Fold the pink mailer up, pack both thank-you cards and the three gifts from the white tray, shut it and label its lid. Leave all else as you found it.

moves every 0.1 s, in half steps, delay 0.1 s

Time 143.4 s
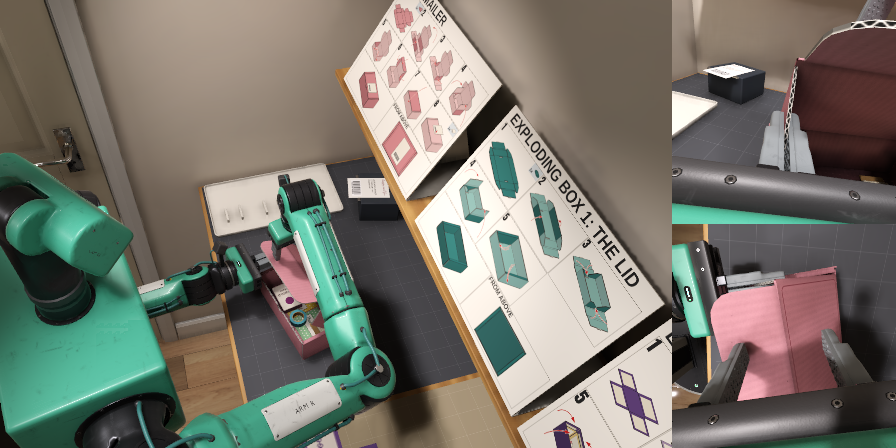C550 R479786469493598520585496552070e514754372 L475804483588502548548502412002e340805423

R499552496512500481500
R501540496509500484500e504510486
R501520496
hold
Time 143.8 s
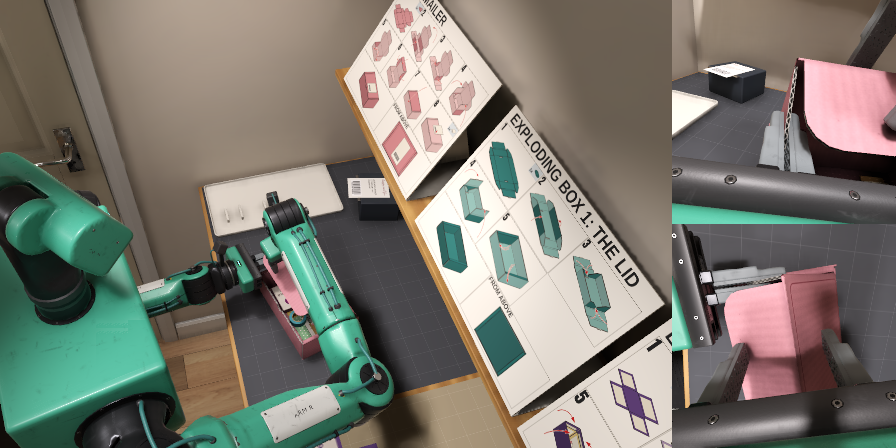C550 R479794468503597526584484552070e514756370 L475804483588502548548502412002e340805425

hold
L499496496501498497514
L499496496501496497500
hold
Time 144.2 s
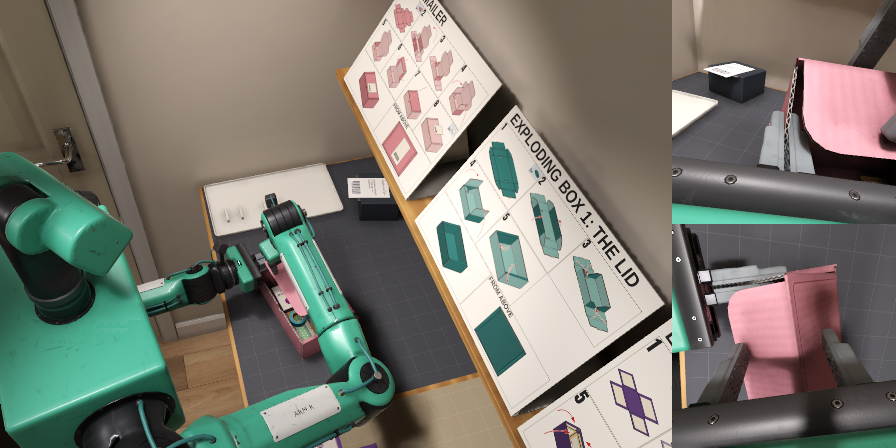C550 R478795468503597526584484552070e514756370 L475804483587502549549502413016e341805422

L494500496
L475500483
L454498472499500503500
L441498472496502506500e434466505
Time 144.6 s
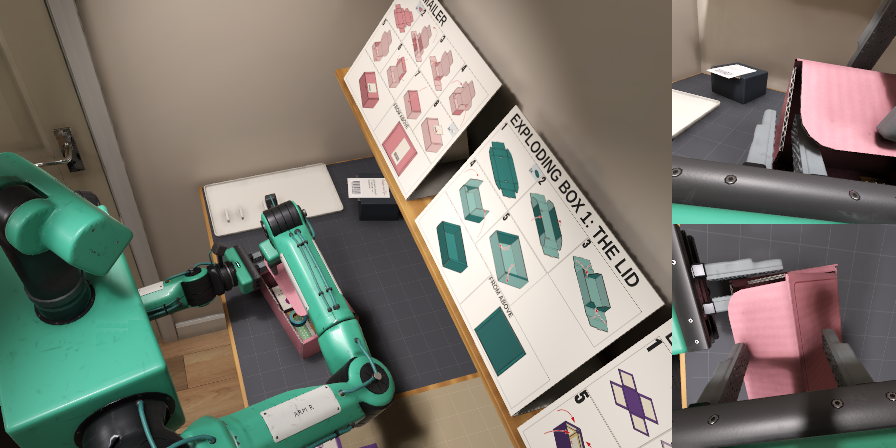C550 R479795468503597526584484552070e514756370 L472804481587502550550502413016e337803416

L443496484491504512491e421458564
L461500503486506520500e427456634
L477502519480506526500e449452678
L486504526477508530500e473448680
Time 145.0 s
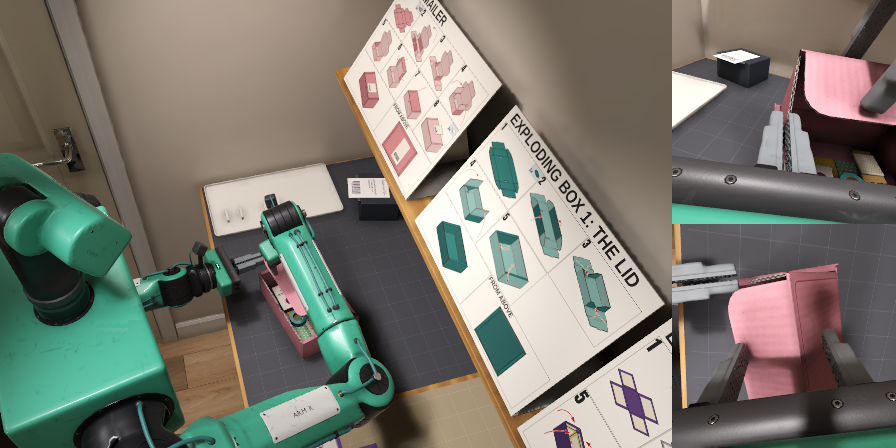C550 R478795468503597526584483552070e514756370 L462804479587515546547500412004e322793439

L491504529477510531495e491444667
L503508533473514537500e516436677
L515510537467518544500e544424690
L533512539464522547500e574410695
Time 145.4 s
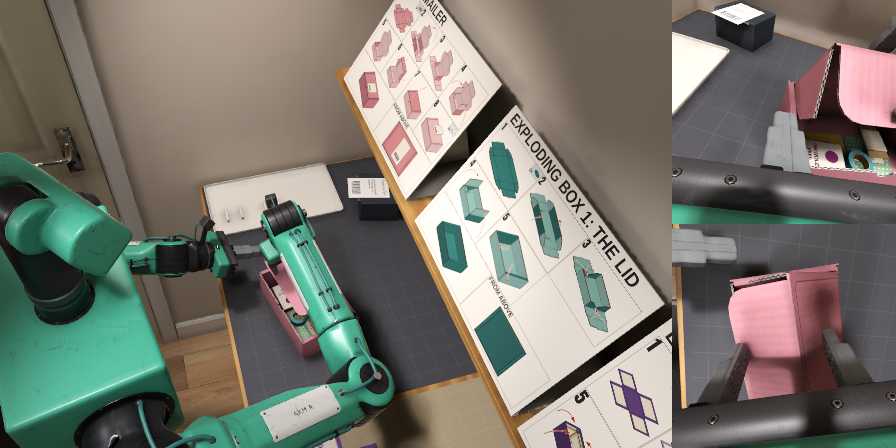C550 R478795468503597526584483552070e514756369 L462806486583544533540494409000e324780476

L550514539466526546500e596410674
L557514541467526544500e608436629
L558512543465526544500e611482579
L559510541462526543500e622526539
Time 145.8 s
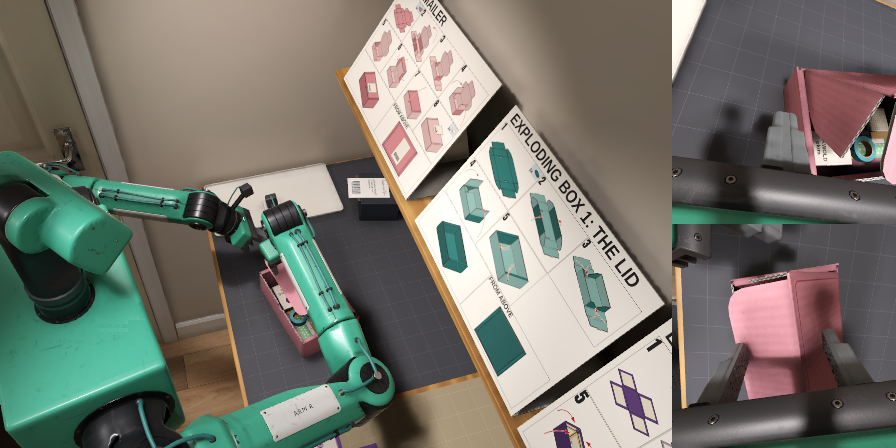C550 R479795468503597526584484552070e514756369 L472810496567574506527482405000e345768503

L561508535460528544500e642548517
L564508530461530546500e662540513
R501500497502500499500 L569510516462530543500
L574520486465526538500
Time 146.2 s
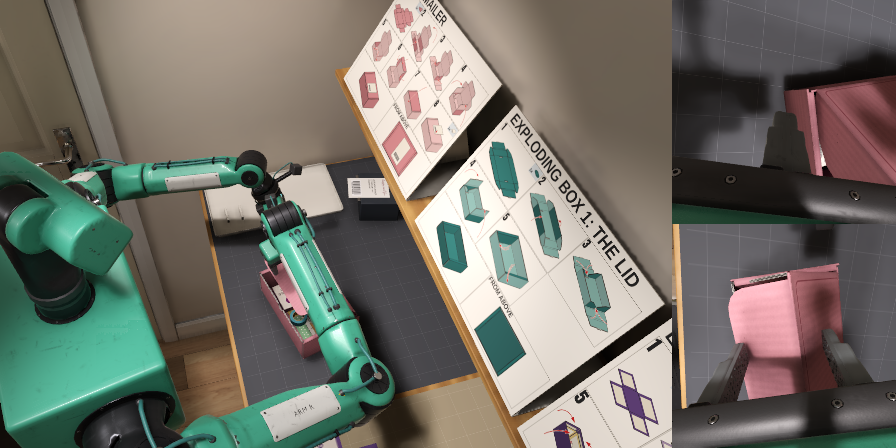C550 R479795468503597526584483552070e514756369 L485812504539588472517463408000e376776507

L571528456471520532500
L564534430481514524500
L551534422488510515500
L535530426493506509500
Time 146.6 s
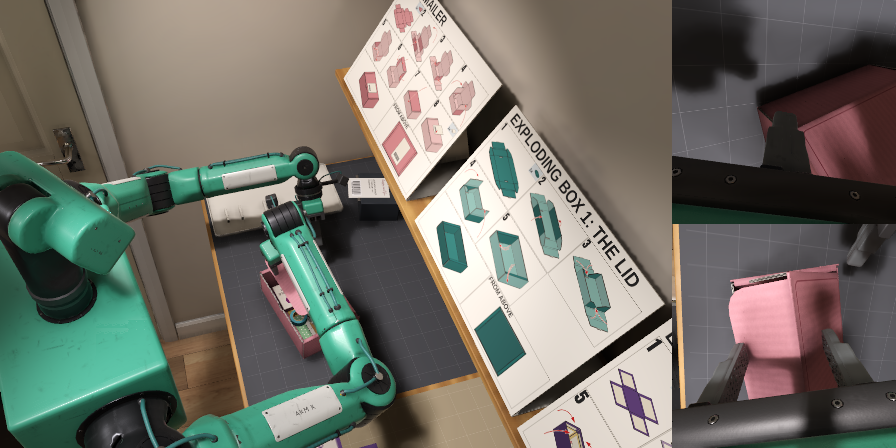C550 R479795468503596526584483552070e514756369 L499818495515586451513449415000e401779502

L520526438494502506500
L505520447
L497512461
L495504480
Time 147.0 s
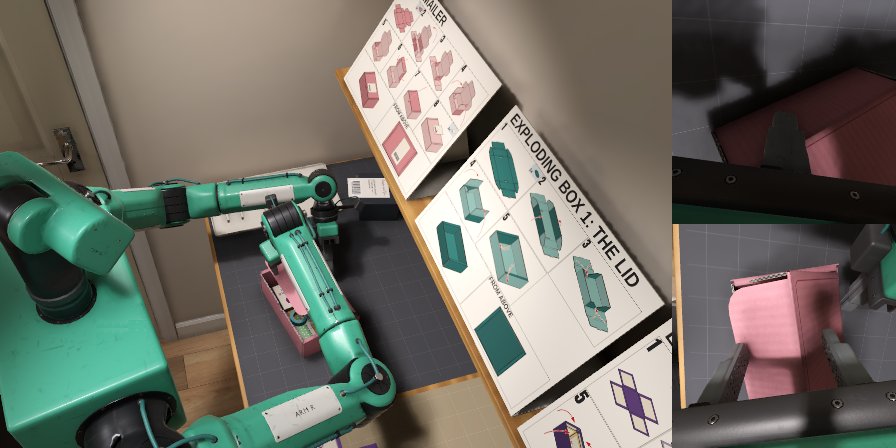C550 R479795468503596526584483552070e514756369 L503824483511585448514447417000e404783497

hold
hold
R500512494503504497496
R497526491504506494491
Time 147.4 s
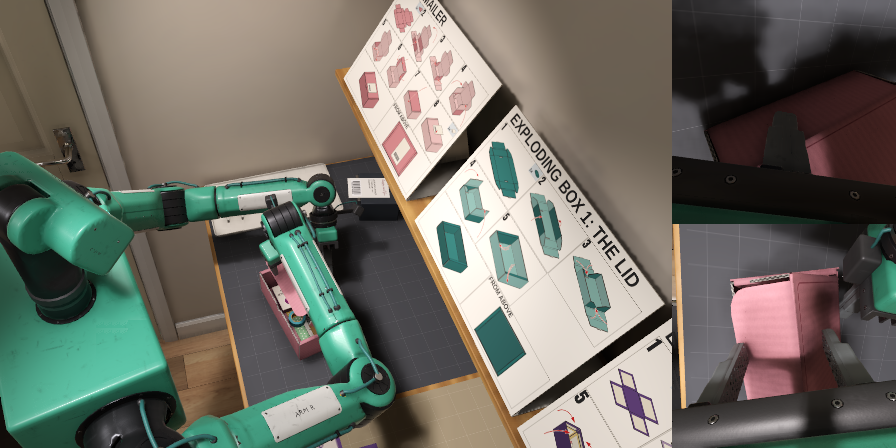C550 R479795468503596527584483551070e514757369 L503824481511584448514446417000e404783497

R497532491504506492500
R497534492504504492495
R498534494504502492500
R498534494503500490497
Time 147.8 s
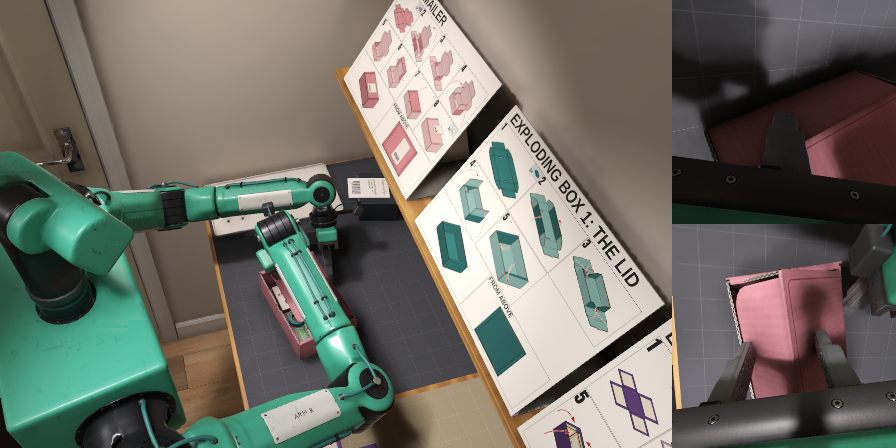C550 R478801467509595529585478548057e513760367 L503824481511584448514446417000e404783497

R496530495505500490500
R496528495506500492500
R496528495504500494500
R494526494
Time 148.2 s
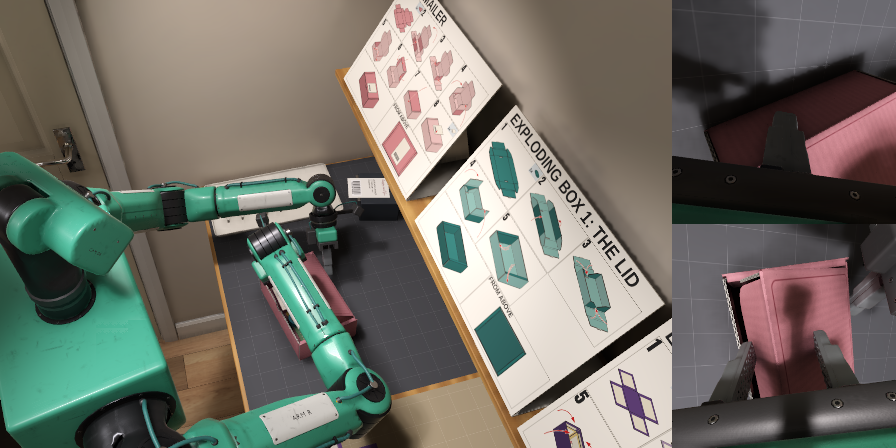C550 R477807466514594532584471547055e512763366 L503824481511584448514446417000e404783497

R494528494498500501500
R495526493497500503500
R499520496
R501510497499500503500
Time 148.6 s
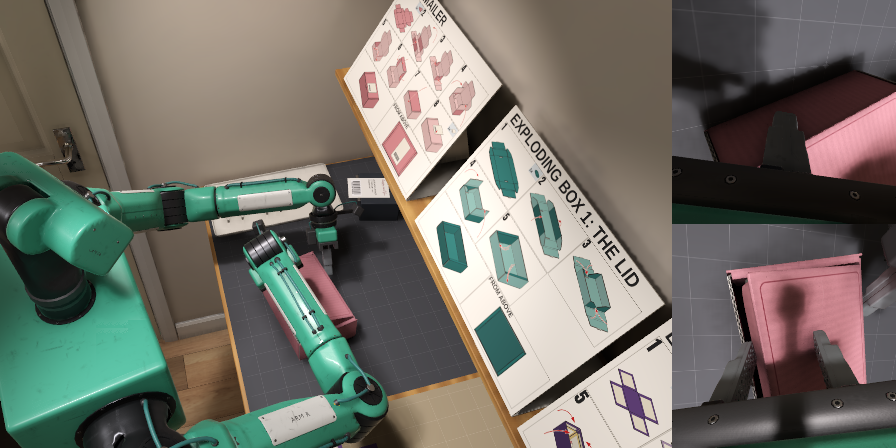C550 R475811466514594532583471547055e511765366 L503824481511584448514447417000e404783497

hold
hold
R494506494496500508513 L507464521500504500500
R485510488493500515515 L515430548504510499510
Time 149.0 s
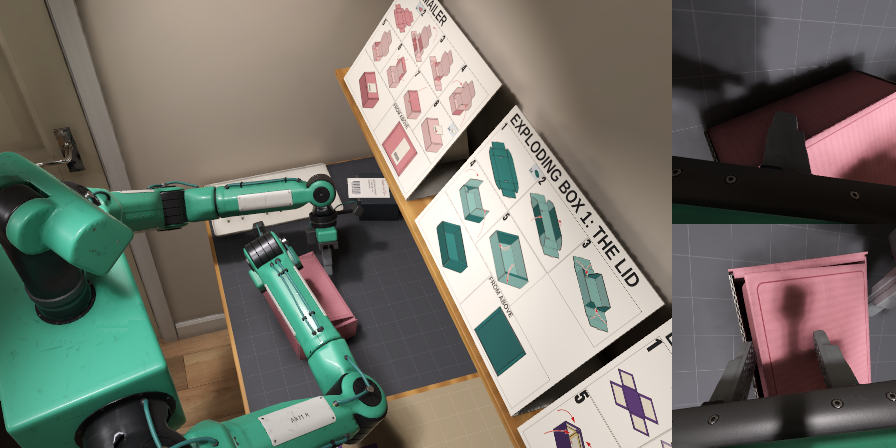C550 R475812466514594532584472547055e511765366 L503824481511584448514446417000e405782498

R483518489488500521500 L514424569514522491507
R486520490488500521500 L505450575522536484500
R488522491490500519500 L499474575530544477500
R492520494493502515500 L498486573533548473506
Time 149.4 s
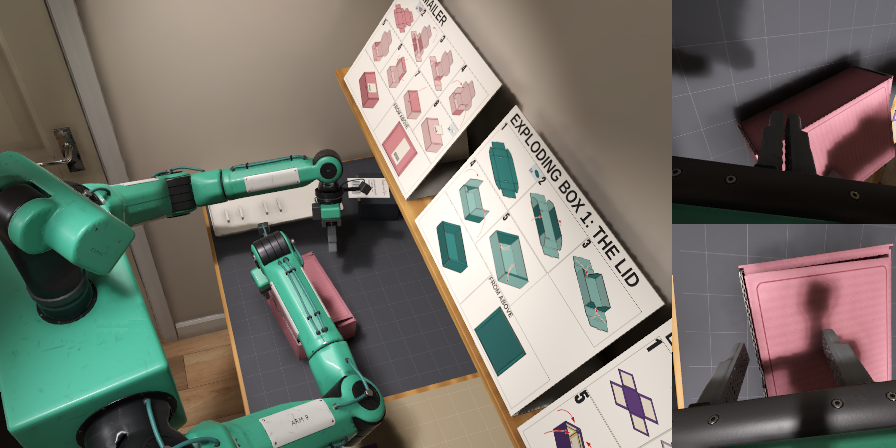C550 R473815464501597524586487549070e510768365 L505811496509589455493456411004e409773504

R494520496494500513500 L498490571535548473500
R496518495495500510500 L500490570534548471504
R496512495496500506500 L500490570534548471500
R498500494497500503493 L500490572535548473504
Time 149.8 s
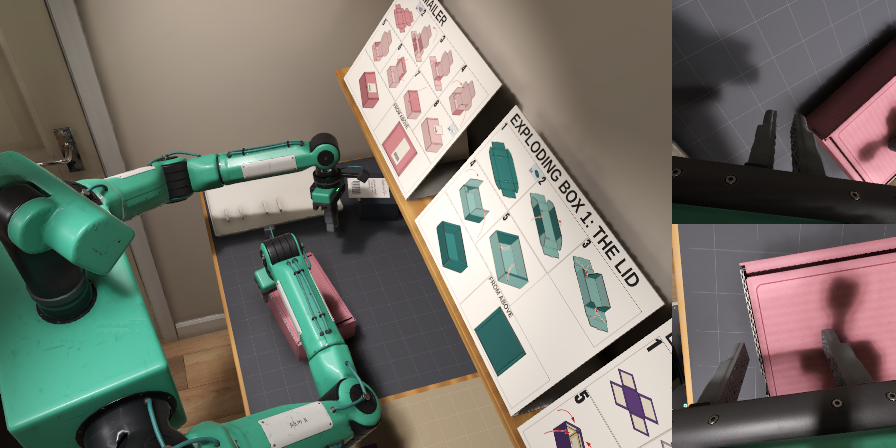C550 R472818464494598521587495549070e509769365 L505810511515595474455483412014e404768509

R513472489498500505500 L501488570533548473500
R531446480501502510477 L501488570533550473503
R561450468503502516500 L501486570535550473500
R581476454505500520483e542492434 L503486567534548471504
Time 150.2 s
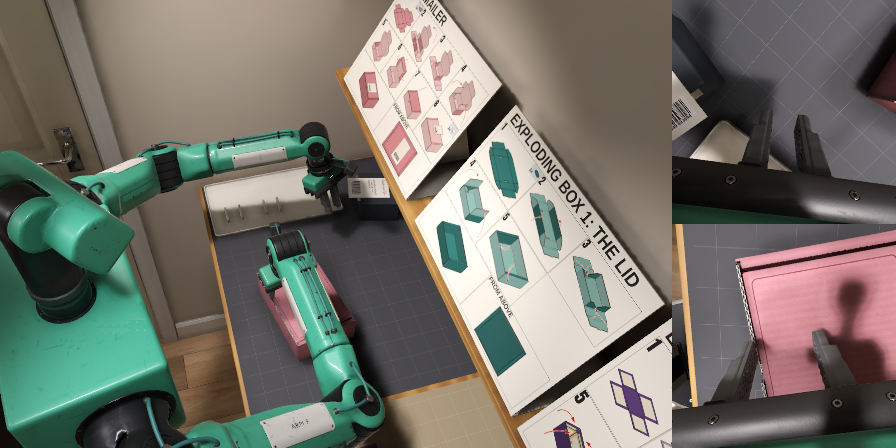C550 R477812462489597521588499548046e513767360 L505808527528596490427514433021e398764513

R594492447504500522500 L503486567534548471500
R596494449504502522483 L503488567534548471503
R594496449504502522500 L504492564534546469500
R588494454505502520500 L506498559532542463500
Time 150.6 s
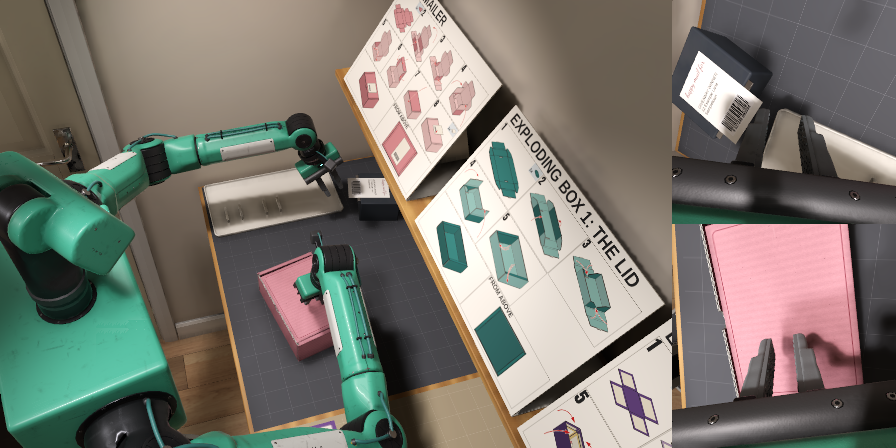C550 R496810452475594523587512548012e521767344 L506806541545589500416543468028e390762515

R555496470505500513500 L512516547529534456500
R521498486 L518532532524524447500
L521552516515514440500
R497498499 L520558503506504439500
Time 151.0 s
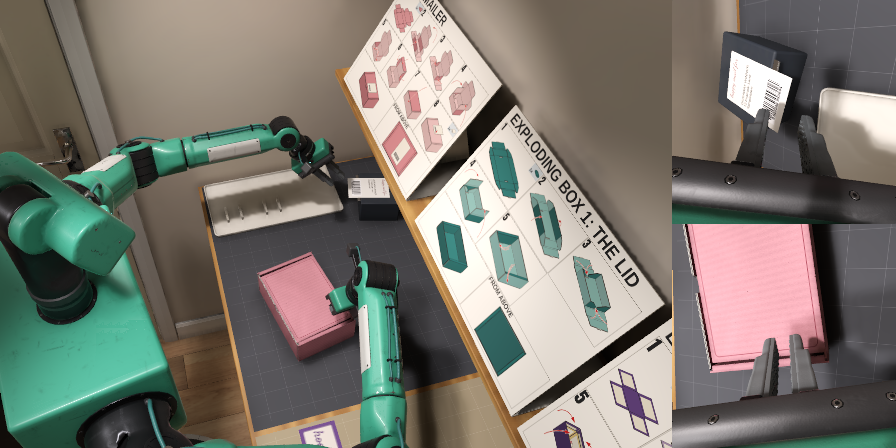C550 R506810447467591525586518548012e522767339 L509810550572569503431572496028e383769511

L512542498503498461500
L505516496503498484500
hold
hold
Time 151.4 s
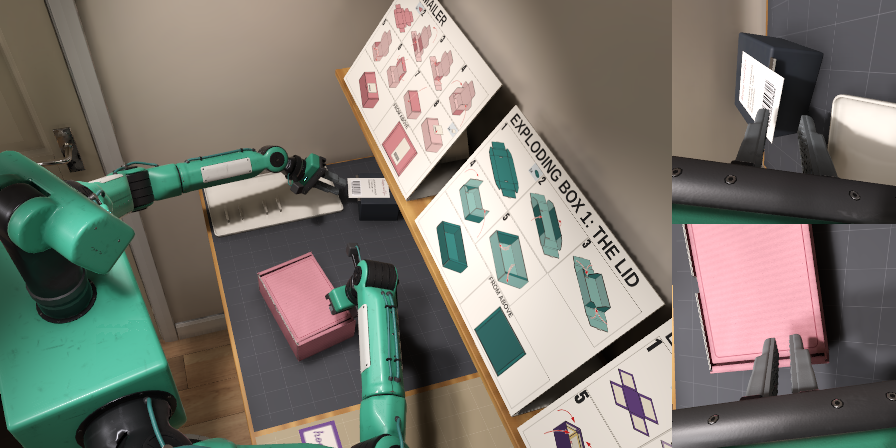C550 R506810447467591525586517548012e522767339 L512817551587550504450587498028e382777506

hold
hold
R497498497
R497496497
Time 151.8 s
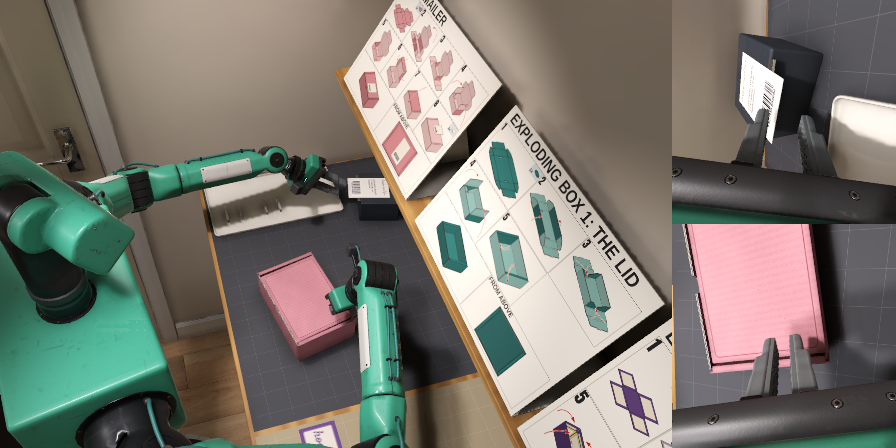C550 R506810447467591525586517548012e522767339 L512817551586550504450587498028e382777506

R497496497
hold
hold
L513496500
L528494501
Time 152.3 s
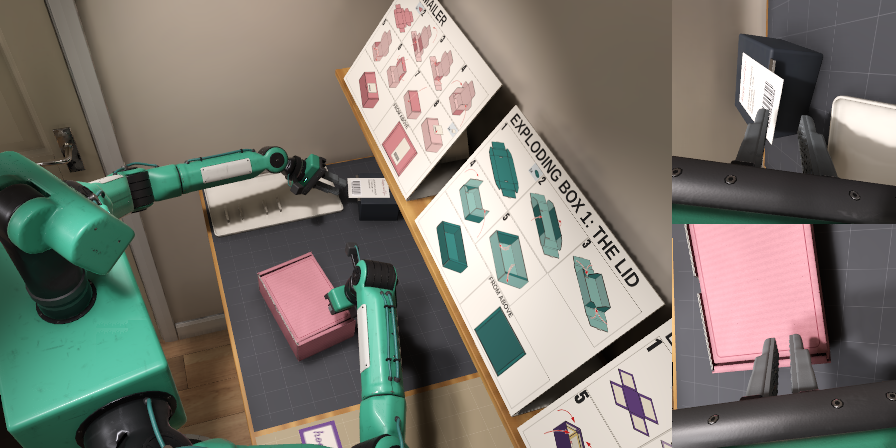C550 R506809447467591525586517548012e522767339 L512817551586550504450587498028e383777506

L537492502
L535492502500502500492
L519488500
L502484499500500500480
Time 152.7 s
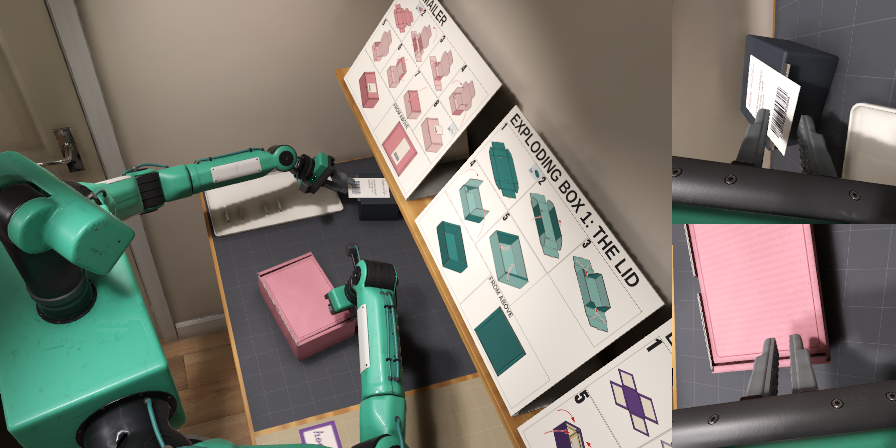C550 R506809447467591525586517548012e522767339 L519817552587550503450587498020e390777505

L490484497
L489492498
L489498498
hold
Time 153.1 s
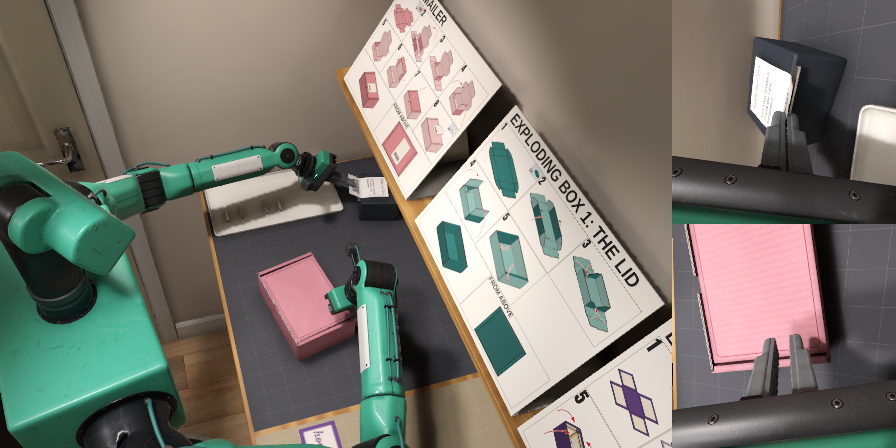C550 R506809447467591525586517548012e522767339 L518815552587550503450587498000e388777506

hold
hold
hold
L508482497
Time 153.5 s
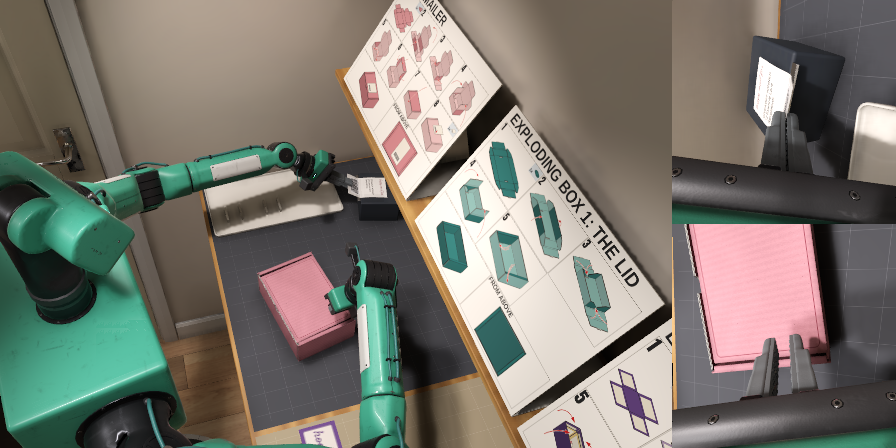C550 R506809447467591525586517548012e522767339 L518815552587550503450587498000e388777506

L514464497
L518444498
L516444497
L508438493
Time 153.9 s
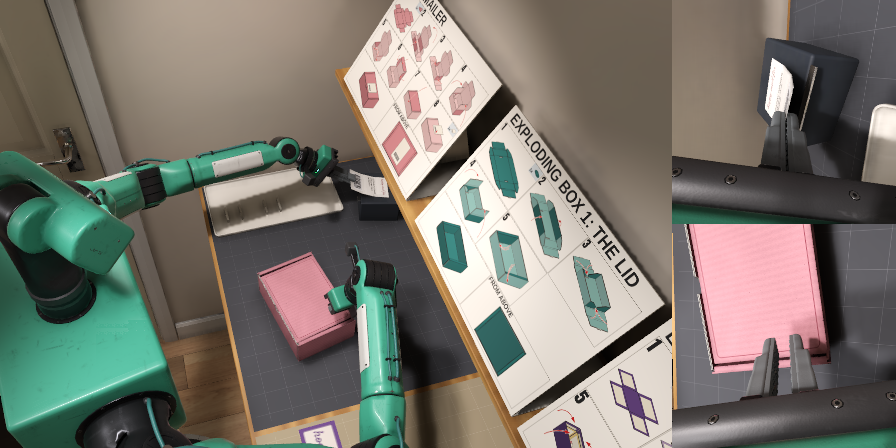C550 R506809447467591525586517548012e522767339 L520808552586550503450587498000e390774508

L499438485500498500500e490476519
L484452455500494500500
L471468423500490500500
L461486401500488500500
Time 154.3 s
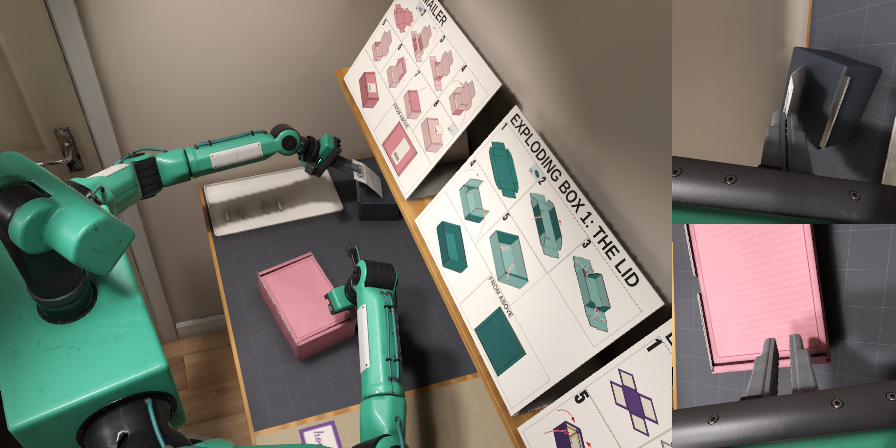C550 R506809447467591525586518548012e522767339 L519797546586550505450586497000e382770511

R499498496 L459494398499486498500
L461498395499486498500e455546463
L461498395500486500500
L459500396500486500500
